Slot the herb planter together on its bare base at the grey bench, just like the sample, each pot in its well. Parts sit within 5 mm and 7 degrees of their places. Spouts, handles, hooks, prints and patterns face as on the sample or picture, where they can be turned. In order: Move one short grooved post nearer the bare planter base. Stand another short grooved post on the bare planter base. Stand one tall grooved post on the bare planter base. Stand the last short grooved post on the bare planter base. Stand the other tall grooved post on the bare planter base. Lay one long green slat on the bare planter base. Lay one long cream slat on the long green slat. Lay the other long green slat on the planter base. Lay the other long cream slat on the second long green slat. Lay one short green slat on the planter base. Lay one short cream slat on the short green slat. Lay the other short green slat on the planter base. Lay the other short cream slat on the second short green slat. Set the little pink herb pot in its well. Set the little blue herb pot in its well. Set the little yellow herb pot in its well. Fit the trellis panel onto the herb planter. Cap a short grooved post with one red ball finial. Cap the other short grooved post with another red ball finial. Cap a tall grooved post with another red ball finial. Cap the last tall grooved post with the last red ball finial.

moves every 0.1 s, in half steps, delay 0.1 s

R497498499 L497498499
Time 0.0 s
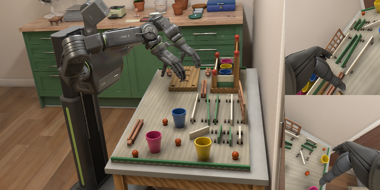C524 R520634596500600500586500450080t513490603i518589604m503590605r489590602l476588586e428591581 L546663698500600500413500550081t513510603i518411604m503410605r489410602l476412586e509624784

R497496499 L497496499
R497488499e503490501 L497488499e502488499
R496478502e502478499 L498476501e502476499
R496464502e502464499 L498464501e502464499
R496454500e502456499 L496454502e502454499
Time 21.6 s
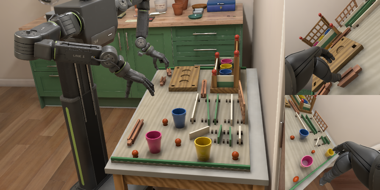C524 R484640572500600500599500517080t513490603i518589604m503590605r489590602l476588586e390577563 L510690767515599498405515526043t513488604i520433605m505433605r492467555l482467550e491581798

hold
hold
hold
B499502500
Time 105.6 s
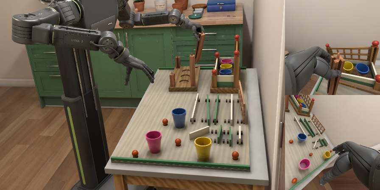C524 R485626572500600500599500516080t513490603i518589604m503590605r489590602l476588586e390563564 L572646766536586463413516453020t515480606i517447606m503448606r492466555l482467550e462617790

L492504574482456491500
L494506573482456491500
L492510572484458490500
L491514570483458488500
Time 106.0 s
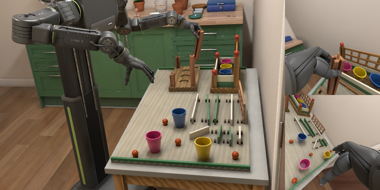C524 R485626572500600500599500516080t513490603i518589604m503590605r489590602l476588586e391563564 L571647779550579465430514430020t515480606i517447606m503448606r492466555l482467550e458624783

L491518570485458487500e488542450
L490520569486456484500e494542445
L488526569487456482500e498542439
L485534568489458481500e501546431
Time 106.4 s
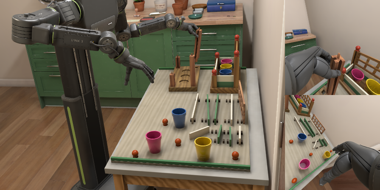C524 R485626572500600500599500516080t513490603i518589604m503590605r489590602l476588586e391563564 L571650791563572472448512415020t515480606i517447606m503448606r492466555l482467550e456630777

L482544566490460478500
L481552559492462477500
L483552543493468481500
L486544526495478485500
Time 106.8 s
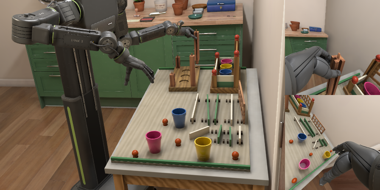C524 R485626572500600500599500516080t513490603i518589604m503590605r489590602l476588586e391563564 L568659804579560485474511404020t515480606i517447606m503448606r492466555l482467550e457639761

L490526511498488492500
hold
L498502501
hold
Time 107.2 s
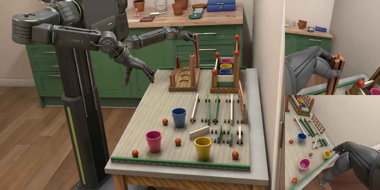C524 R485626572500600500599500516080t513490603i518589604m503590605r489590602l476588586e390563564 L567662805581557489479511403020t515480606i517447606m503448606r492466555l482467550e458641757

hold
hold
L497502499502498504500
L497506499503498507500
L497510499503498507500
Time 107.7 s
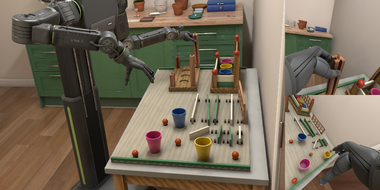C524 R485626572500600500599500516080t513490603i518589604m503590605r489590602l476588586e390563564 L567662805581558490480511403020t515480606i517447606m503448606r492466555l482467550e458641756

L497512499504498505500
L498512501
L498512501501500502500
L496514502
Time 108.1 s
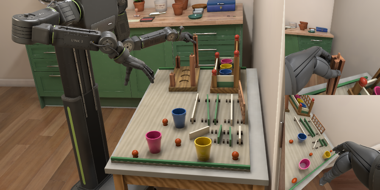C524 R485626572500600500599500516080t513490603i518589604m503590605r489590602l476588586e390563564 L567664805579561492480513403020t516480606i517447606m503448606r492466555l482467550e459642754

L498518501
L499522503
L502524504
L502526504t493493498
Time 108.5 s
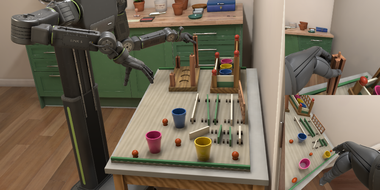C524 R484626572500600500599500516080t513490603i518589604m503590605r489590602l476588586e391563564 L566665805579561492480513403020t519480606i517447606m503448606r492466555l482467550e459642754

L502526504t491489497
L501526502t490484495
L499520503t493476492
L498520501t495469489
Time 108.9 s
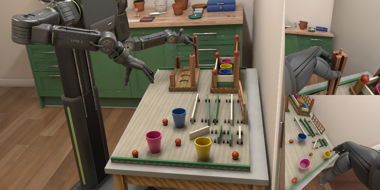C524 R485626572500600500599500516080t513490603i518589604m503590605r489590602l476588586e391563564 L567669805579561492480513403021t514483605i517450605m503451605r492466555l482467550e460642754

L498522501t496465487
hold
L502500504
Lt497479493i499516495m501515494
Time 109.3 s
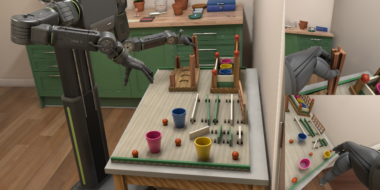C524 R484626572500600501599499516080t513490603i518589604m503590605r489590602l476588586e391563564 L566669805579561492480513403019t513477604i517445606m503446607r492466555l482467550e460642753

Lm501516493
Lt500479493
Lt500479493
hold
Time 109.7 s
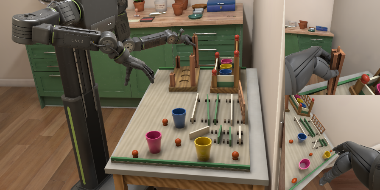C524 R485626572500600500599500516080t513490603i518589604m503590605r489590602l476588586e391563564 L567669805579561492480512403019t511477604i516445606m503446607r492466555l482467550e460642754

Lt500487496i501509497m500509496
Lt500498500i500501500m500502500
Lt500501500i500499500m500499500
Lt500501500i499498500m500498500
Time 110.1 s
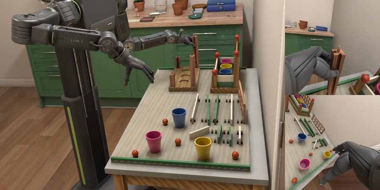C524 R485626572500600500599500516080t513490603i518589604m503590605r489590602l476588586e391563564 L567669805579561492480513403021t512478604i517445607m503445607r492466555l482467550e460642754

Lt499501500i499498500m500498500
L498502501t499501500i499498500m500498500
Lt500507500i500492499m500492499
Lt501512500i502490499m501489498
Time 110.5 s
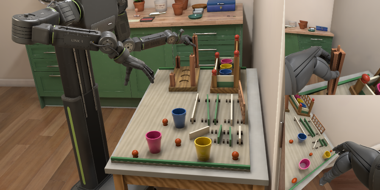C524 R485626572500600500599500516080t513490603i518589604m503590605r489590602l476588586e390563564 L567669805579561492480513403025t511480604i516442607m503442607r492466555l482467550e460642754

L494496501t501509500i503492499m502492498
L482486504t501503500i503497499
L471478505t501499500m501500500
L465474505i501500500
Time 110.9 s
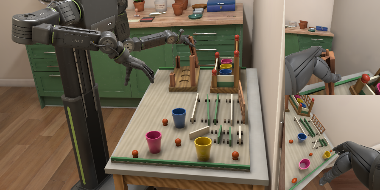C524 R485626572500600500599500516080t513490603i518589604m503590605r489590602l476588586e390563564 L566669805579561492480513403044t512490604i518433605m505433605r492466555l482467550e459642754

L469476504t500499500i501500500
L481484502
hold
L498498501
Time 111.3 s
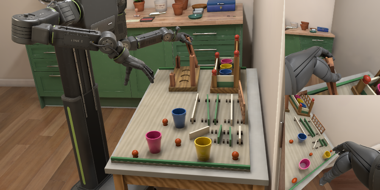C524 R485626572500600500599500516080t513490603i518589604m503590605r489590602l476588586e390563564 L560664806579561492480513403043t513488604i520433605m505433606r492466555l482467550e453641755

hold
hold
L497494503503504505500t500496500i500504500m500505500
L497490503503510512500t500490500i500510500m500511500
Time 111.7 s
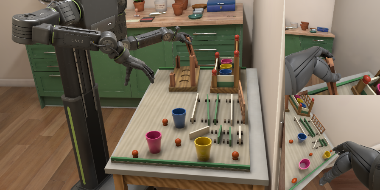C524 R485626572500600500599500516080t513490603i518589604m503590605r489590602l476588586e391563564 L560664806579561492480513403042t513488604i520433605m505433606r492466555l482467550e453641755

L500482504505518520500t500488500i500512500m500513500
L500478504506524523500t500489500i500512500m500513499
L500476504508528527500t500504500m500506499
L498474505509528529500i500505500m500500499
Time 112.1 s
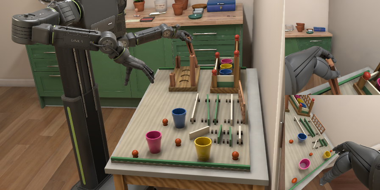C524 R485626572500600500599500516080t513490603i518589604m503590605r489590602l476588586e390563564 L560662806569571486468513406021t513480605i520447605m505445606r492466555l482467550e451635768

L499472503512528530500t500491498i500502499m500505498
L499472503513528529500t501474493i499508497m500511496r500500498l500500498e502432585
L499472503515530528500t503463485i498514494m499517492l501500498e506430579
L499474503515530528500t504468484i497515494m499516492r500500497
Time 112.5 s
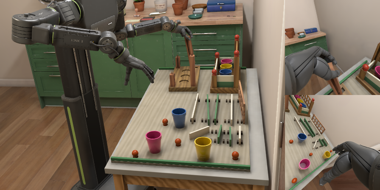C524 R485626572500600500599500516080t513490603i518589604m503590605r489590602l476588586e391563564 L560658807555581482452513413010t514474603i520452604m505450604r492466555l482467550e450627779

L499474503517528527500t502482491i498510496m499511495r500500498l501499498
L501474502517528527500t501491497i498509497m500504499r500500498l501500498
L500474500519528527500t499514507i501497502m502490506r500500503l500500502
L500478500516524521500t499513506r500500502l500500501
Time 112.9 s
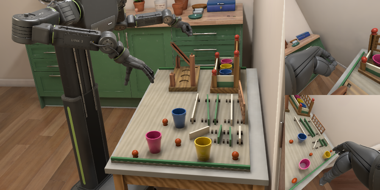C524 R485626572500600500599500516080t513490603i518589604m503590605r489590602l476588586e391563564 L560654807537591482436511424000t513457599i519455604m503462600r492466552l483467547e453615791

Ll500500501
L498494501504506505500r500500502l500500501
hold
hold
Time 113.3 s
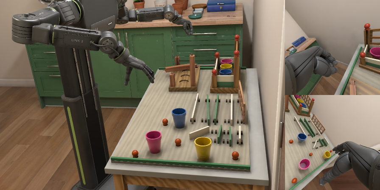C524 R485626572500600500599500516080t513490603i518589604m503590605r489590602l476588586e391563564 L559651807526595486427510432005t512470604i520452605m505452605r492466554l482467549e455609795

Ll500500501
hold
L497494499503504503500
L497490499508510507500
L499488498512516512500
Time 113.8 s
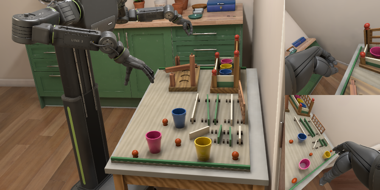C524 R485626572500600500599500516080t513490603i518589604m503590605r489590602l476588586e391563564 L559651807525596487426510434006t512470605i520452605m505452605r492466556l482467550e455608796

L498488501515518513500e514482511
L498494501515516513500e511494504
L498498501510512508500
L497500499505508506500
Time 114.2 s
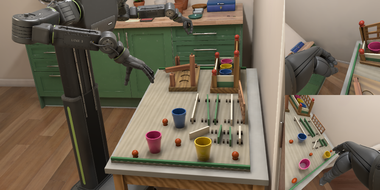C524 R485626572500600500599500516080t513490603i518589604m503590605r489590602l476588586e391563564 L559650807516598493419510443006t512470605i520452605m505452605r492466556l482467550e457606797

hold
hold
L498498501
hold
L505500502499500503500
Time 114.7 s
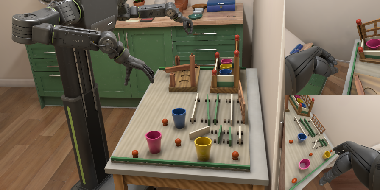C524 R485626572500600500599500516080t513490603i518589604m503590605r489590602l476588586e391563564 L559650807514599494417509445006t512470605i520452605m505452605r492466556l482467550e458605798

L524502504499498512500
L537504505498496519500
L530512504
L516518501
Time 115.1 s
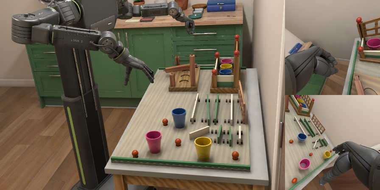C524 R485626572500600500599500516080t513490603i518589604m503590605r489590602l476588586e391563564 L563650807507600493417502444006t512470605i520452605m505452605r492466556l482467550e466603799

L501526502
L497528499503500501500
L500530491504500505500
L509528482507500506500
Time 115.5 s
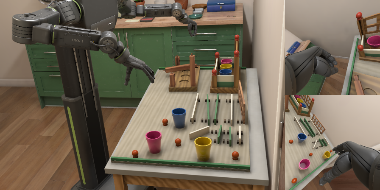C524 R485626572500600500599500516080t513490603i518589604m503590605r489590602l476588586e390563564 L564655808505600494418501443006t512470605i520452605m505452605r492466556l482467550e467604798

L515528480510500507500
L513528481510500507500
L508528488
L502524495
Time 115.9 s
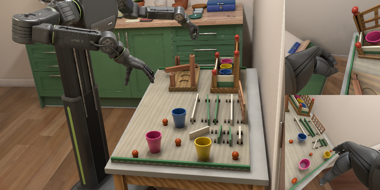C524 R485626572500600500599500516080t513490603i518589604m503590605r489590602l476588586e391563564 L567661804501600499418500443006t512470605i520452605m505452605r492466556l482467550e473605796

L497522499
L496518502
L497516499
L498514501
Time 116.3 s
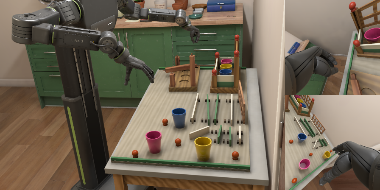C524 R485626572500600500599500516080t513490603i518589604m503590605r489590602l476588586e390563564 L567665804500600500418500443006t512470605i520452605m505452605r492466556l482467550e473606795

L498514501
L498516501
L497516499
L497514499
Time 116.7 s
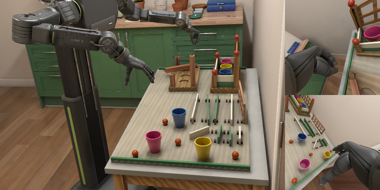C524 R485626572500600500599500516080t513490603i518589604m503590605r489590602l476588586e390563564 L567668804500600500418500443006t512470605i520452605m505452605r492466556l482467550e474607795

hold
hold
hold
hold
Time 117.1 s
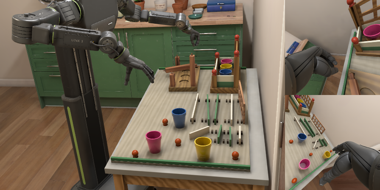C524 R485626572500600500599500516080t513490603i518589604m503590605r489590602l476588586e390563564 L567670804500600500418500443006t512470605i520452605m505452605r492466556l482467550e474608794

L498502501
L498508501
L498514501
L497514499
L497516499
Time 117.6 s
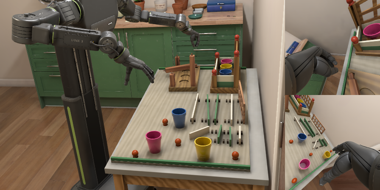C524 R485626572500600500599500516080t513490603i518589604m503590605r489590602l476588586e390563564 L567671804500600500418500443006t512470605i520452605m505452605r492466556l482467550e474608794

L496516502
hold
L498504501
hold
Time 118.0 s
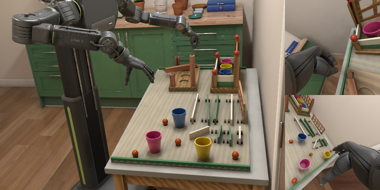C524 R485626572500600500599500516080t513490603i518589604m503590605r489590602l476588586e390563564 L567674804500600500418500443006t512470605i520452605m505452605r492466556l482467550e474610793

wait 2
L497502499
L497508499
L498514501
L498516501
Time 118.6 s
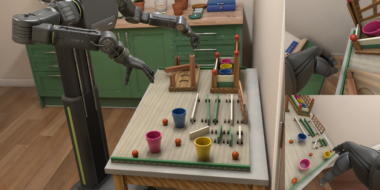C524 R485626572500600500599500516080t513490603i518589604m503590605r489590602l476588586e390563564 L567675804500600500418500443006t512470605i520452605m505452605r492466556l482467550e475610793

L498514501
L497514499
L498512501
L498506501
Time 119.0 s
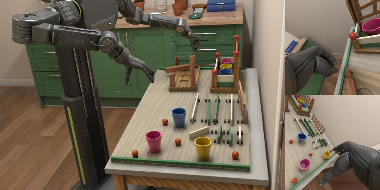C524 R485626572500600500599500516080t513490603i518589604m503590605r489590602l476588586e390563564 L567678804500600500418500443006t512470605i520452605m505452605r492466556l482467550e475611792

hold
hold
L497500499
L497506499
L497510499
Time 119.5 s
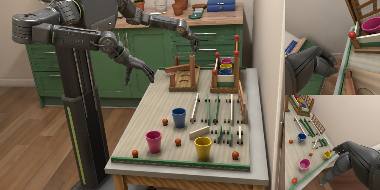C524 R485626572500600500599500516080t513490603i518589604m503590605r489590602l476588586e390563564 L567679804500600500418500443006t512470605i520452605m505452605r492466556l482467550e475612791

L498514501
L498516501
L498516501
L498512501
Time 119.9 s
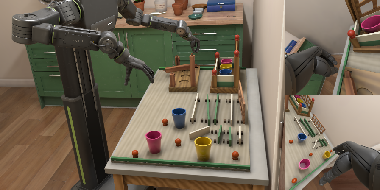C524 R485626572500600500599500516080t513490603i518589604m503590605r489590602l476588586e390563564 L567681804500600500418500443006t512470605i520452605m505452605r492466556l482467550e476613790

L498508501
hold
L497500499
hold
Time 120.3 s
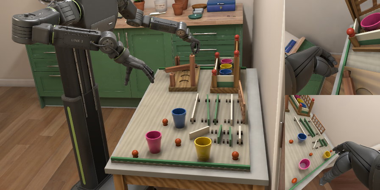C524 R485626572500600500599500516080t513490603i518589604m503590605r489590602l476588586e390563564 L567683804500600500418500443006t512470605i520452605m505452605r492466556l482467550e476614790

hold
L498500501
L498506501
L498510501
L497514499
L498514501
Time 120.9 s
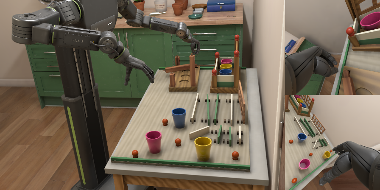C524 R485626572500600500599500516080t513490603i518589604m503590605r489590602l476588586e390563564 L567684804500600500418500443006t512470605i520452605m505452605r492466556l482467550e477614789

L498514501
L498514501
hold
hold
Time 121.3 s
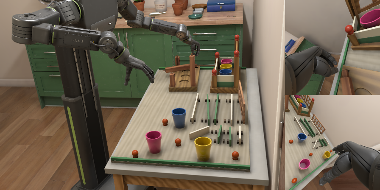C524 R485626572500600500599500516080t513490603i518589604m503590605r489590602l476588586e390563564 L567687804500600500418500443006t512470605i520452605m505452605r492466556l482467550e477616788

hold
L497480499
L496458500
L496430500
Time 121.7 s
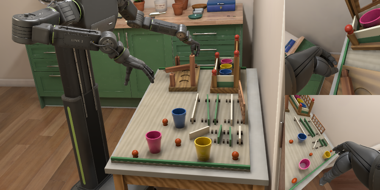C524 R485626572500600500599500516080t513490603i518589604m503590605r489590602l476588586e390563564 L567686804500600500418500443006t512470605i520452605m505452605r492466556l482467550e477616788

L496414500
L497416499
L497434499
L499460498
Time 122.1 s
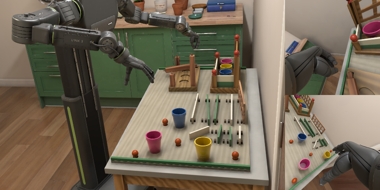C524 R485626572500600500599500516080t513490603i518589604m503590605r489590602l476588586e390563564 L567672804501600500418500443006t512470605i520452605m505452605r492466556l482467550e474610793

L500482500
hold
hold
hold
B500502505
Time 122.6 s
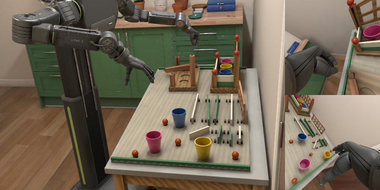C524 R485626572500600500599500516080t513490603i518589604m503590605r489590602l476588586e391563564 L567669804500600500418500443006t512470605i520452605m505452605r492466556l482467550e473608794

B499507518
B497514536
B496519551
B495523560
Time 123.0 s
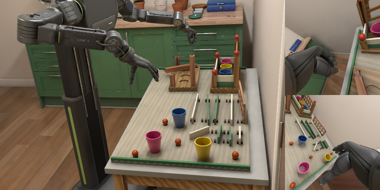C524 R492627577500600501598499521080t513490603i518589604m503590605r489590602l476588586e398563565 L561668813500600500421501439006t512470605i520452605m505452605r492466556l482467550e469608800

B495524563
B495522558
B496517546
B497511529
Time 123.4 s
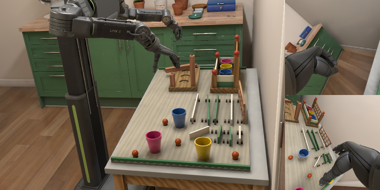C524 R515626604500600500592500538080t513490603i518589604m503590605r489590602l476588586e424563574 L541669848500600500433500426006t512470605i520452605m505452605r492466556l482467550e452608817

hold
hold
hold
hold
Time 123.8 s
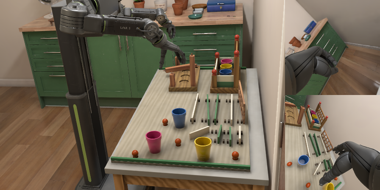C524 R519626611500600500590500543080t513490603i518589604m503590605r489590602l476588586e431563577 L533669857500600500437500423006t512470605i520452605m505452605r492466556l482467550e446608821

hold
hold
hold
hold
